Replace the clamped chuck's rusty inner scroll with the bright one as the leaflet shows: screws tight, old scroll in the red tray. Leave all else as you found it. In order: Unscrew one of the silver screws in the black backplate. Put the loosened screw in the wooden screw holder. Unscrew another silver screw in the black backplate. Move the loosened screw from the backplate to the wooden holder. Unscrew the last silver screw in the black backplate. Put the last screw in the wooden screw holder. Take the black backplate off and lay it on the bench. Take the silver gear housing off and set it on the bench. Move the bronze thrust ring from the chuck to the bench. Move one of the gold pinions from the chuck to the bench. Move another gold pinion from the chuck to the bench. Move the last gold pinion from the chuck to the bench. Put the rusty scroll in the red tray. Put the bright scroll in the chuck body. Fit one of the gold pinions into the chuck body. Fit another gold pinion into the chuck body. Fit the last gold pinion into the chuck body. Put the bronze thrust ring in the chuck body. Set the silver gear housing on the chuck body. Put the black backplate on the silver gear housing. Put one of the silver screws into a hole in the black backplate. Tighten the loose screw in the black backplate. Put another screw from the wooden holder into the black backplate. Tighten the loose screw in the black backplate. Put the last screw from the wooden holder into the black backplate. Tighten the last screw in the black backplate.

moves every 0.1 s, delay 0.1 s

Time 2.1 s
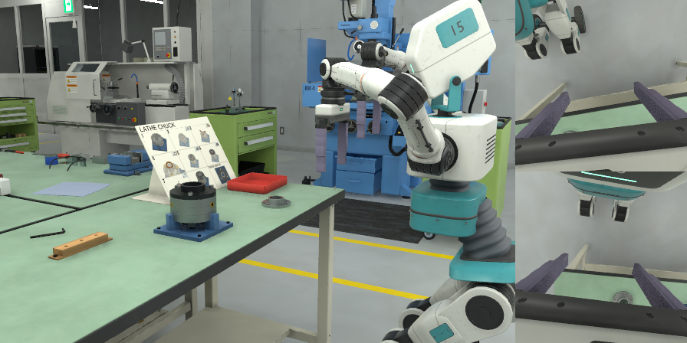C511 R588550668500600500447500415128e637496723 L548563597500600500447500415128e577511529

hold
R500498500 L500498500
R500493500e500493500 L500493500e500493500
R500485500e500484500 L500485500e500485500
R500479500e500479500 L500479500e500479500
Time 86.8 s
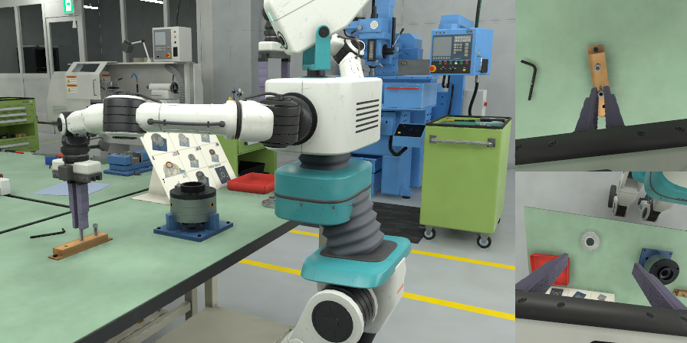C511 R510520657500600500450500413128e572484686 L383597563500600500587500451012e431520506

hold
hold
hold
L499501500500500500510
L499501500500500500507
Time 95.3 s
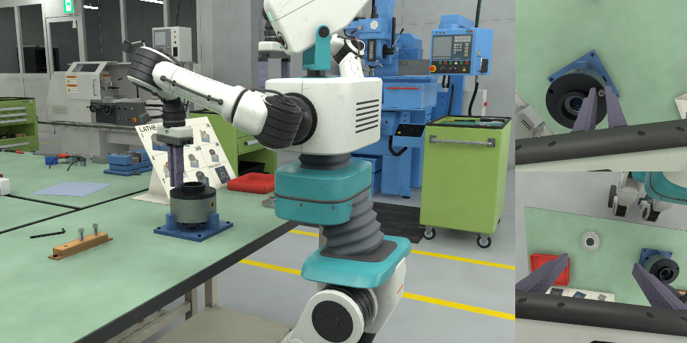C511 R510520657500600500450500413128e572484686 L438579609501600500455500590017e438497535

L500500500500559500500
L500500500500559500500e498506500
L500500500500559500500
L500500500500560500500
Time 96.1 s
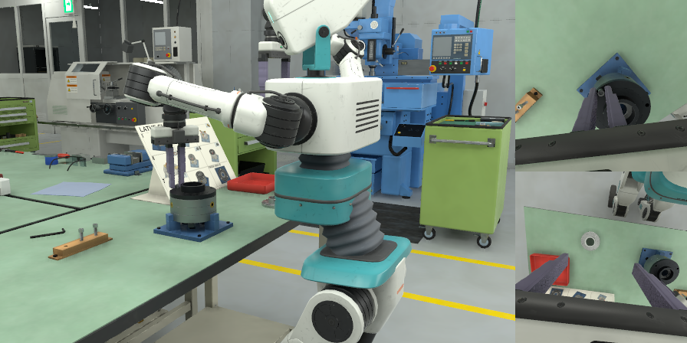C511 R510520657500600500450500413128e572484686 L438579609500600499597500524017e435504535

L500500500500559500500e499504499
L500500500500559499500
L499500500500559499500
L499501500500560500500
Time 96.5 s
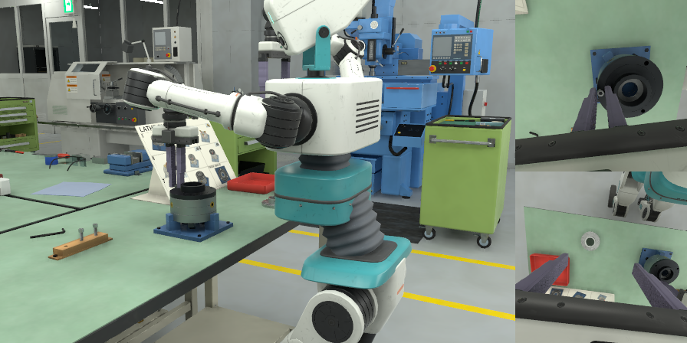C511 R510520657500600500450500413128e572484686 L438579609500600500579500439017e434507534

L500501500500560500500
L500500500500559500500e499503499
L501500500500559500500
L500500500500559500500
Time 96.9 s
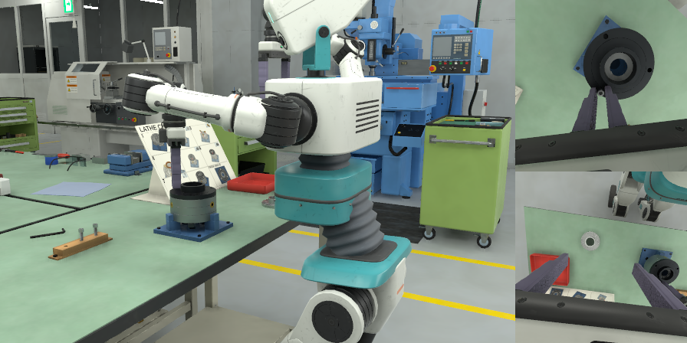C511 R510520657500600500450500413128e572484686 L438579609499600500502500400017e434509534

L500501500500555500483
L500500500500535500500
hold
hold
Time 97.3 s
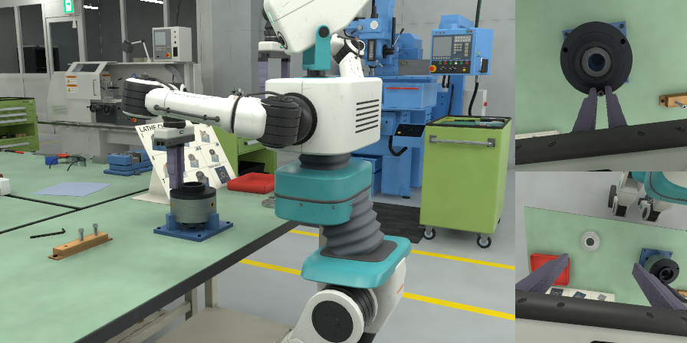C511 R510520657500600500450500413128e572484686 L438580609500600501451501413012e433511534

hold
hold
L500500500499496500500
L500500500499475500500
L500500500500453500500
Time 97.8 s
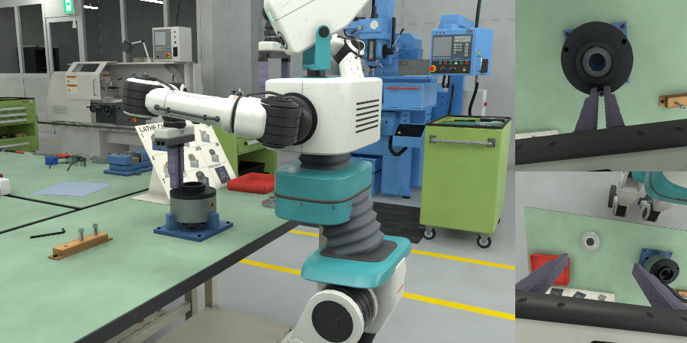C511 R510520657500600500450500413128e572484686 L438580609500600500457500410012e434511534

L500500500500443500500e501493499
L500500499500441500500
L500500499500441500500
L500500499500441500500
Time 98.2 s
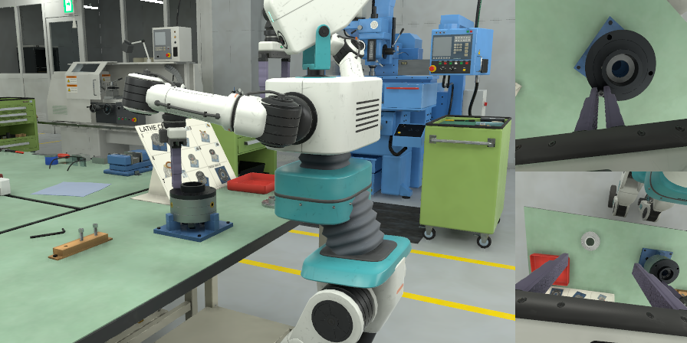C511 R510520657500600500450500413128e572483686 L438580609500600500540500408012e434509534

L500500499500440500500
L500500499500440500500e502492501
L500500499500441500500
L500500499499441500500
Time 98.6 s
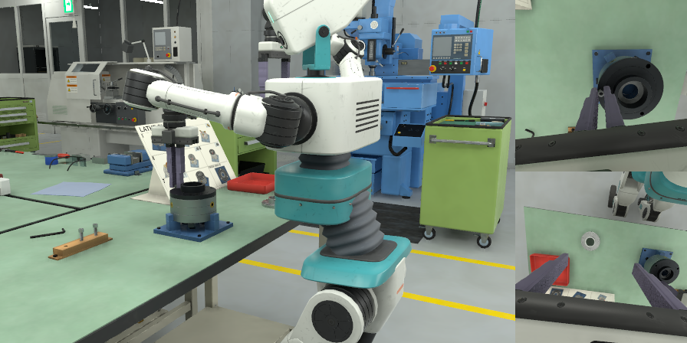C511 R510520657500600500450500413128e572484686 L438580609500600500597500474012e435506534

L500500499499441500500
L500500499500441500500
L500500499500440501500e503489500
L500500499500440500500
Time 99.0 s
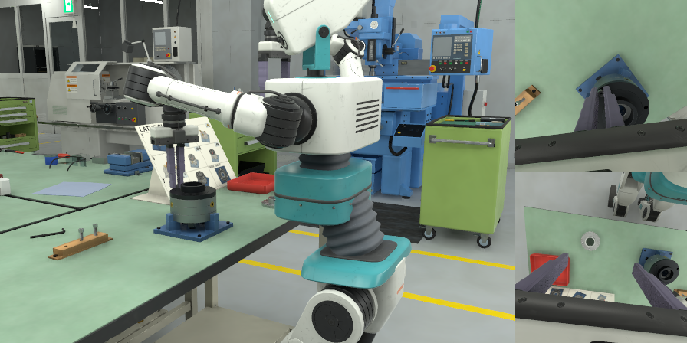C511 R510520657500600500450500413128e572484686 L438580609500600500581500559012e435504535

L500500499499441500500
L500500499499441500500
L500500499500441500500
L500500500500441500500e505488502
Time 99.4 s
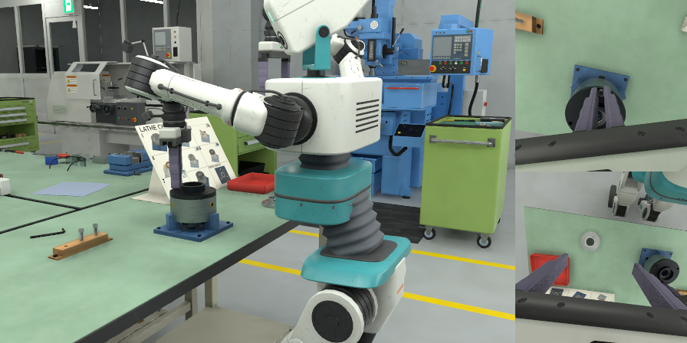C511 R510520657500600500450500413128e572484686 L438579609501600500504500600012e436500535

L500500500499440500500
L500500500499440500500
L500500500500441500500
L500500500500445500510
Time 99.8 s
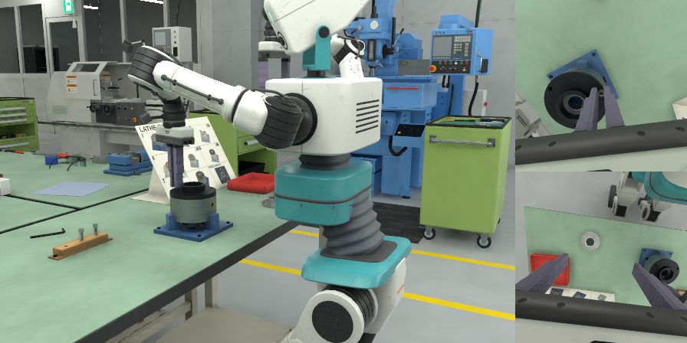C511 R510520657500600500450500413128e572484686 L438579609500600500424500565012e439495536

L500500500500466500505
L500500500500488500500
hold
L500499500
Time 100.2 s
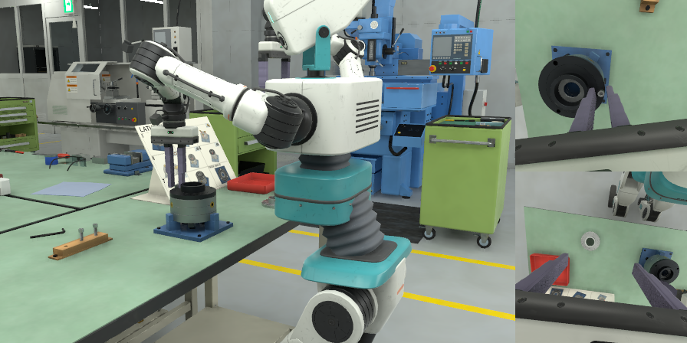C511 R510520657500600500450500413128e572484686 L438580609500600501404500529022e440493536

hold
hold
hold
L500500500500525500500
L500500500500550500500
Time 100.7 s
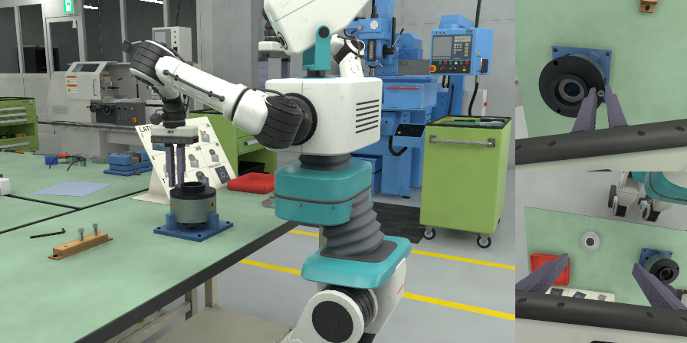C511 R510520657500600500450500413128e572484686 L438579609500600501404500529017e440492536

L500501500500559500500
L500501500500559500500
L500500500500559500500
L500500500500559500500
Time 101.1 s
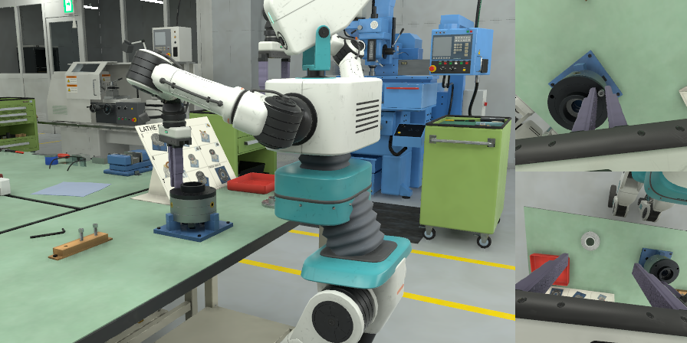C511 R510520657500600500450500413128e572484686 L438579609501600500456500590017e437497535

L500500500500559500500e498505499
L500500500500559500500
L500500500500560500500
L500501500500560500500
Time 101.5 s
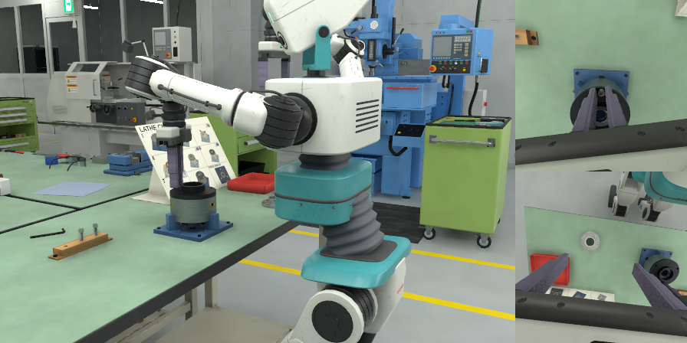C511 R510520657500600500450500413128e572484686 L438579609501600500542500591017e436501535

L500501500501559500500
L500500499500559500500
L499500500500559500500
L500501500500559500500
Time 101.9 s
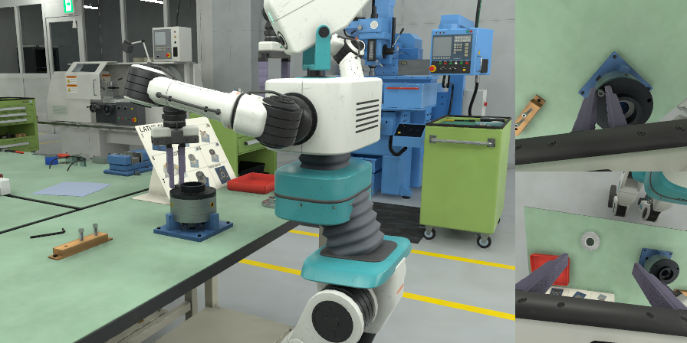C511 R510520657500600500450500413128e572484686 L438579609500600500597500524017e435505535

L500500500500559500500e499503499
L500500500500559500500
L500500501500560500500
L500500500500560500500
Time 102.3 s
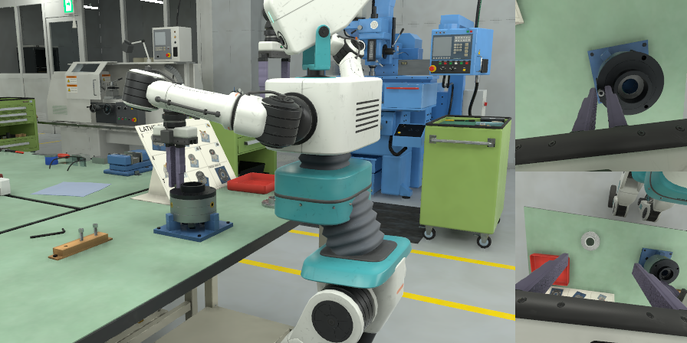C511 R510520657500600500450500413128e572484686 L438579609499600500579501439017e434507534

L500500500499559500500
L500500500499559500500
L500501500500559500500
L500500500500555500483e499503498
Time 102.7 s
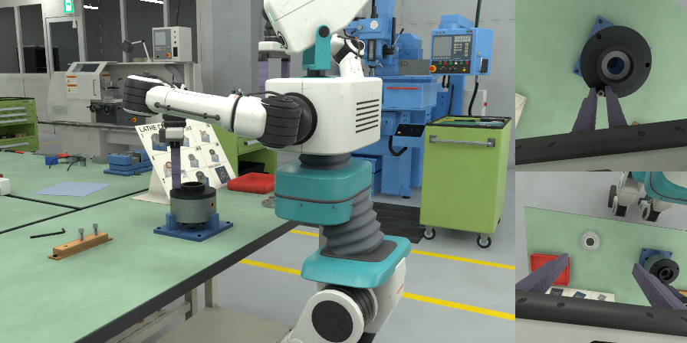C511 R510520657500600500450500413128e572484686 L438579609499600500490500400017e434511534

L500500500500535500500
hold
hold
L500500499499496500500
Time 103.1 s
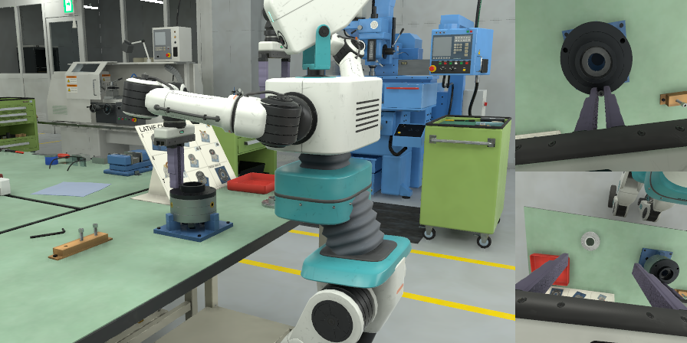C511 R510520657500600500450500413128e572483686 L438579609500600501450500413012e433511534

L500500499499475500500
L500500499500453500500
L500500500500443500500e501494499
L500500500500441500500
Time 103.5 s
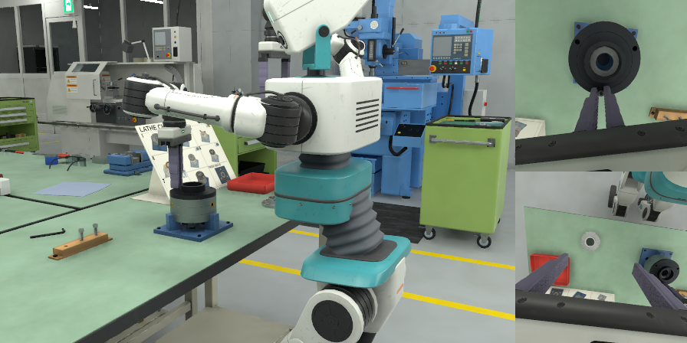C511 R510520657500600500450500413128e572484686 L438579609499600500485500401012e434510534

L500500500500440500500
L500500499500440500500
L500500499500441500500e502492500
L500500500500441500500
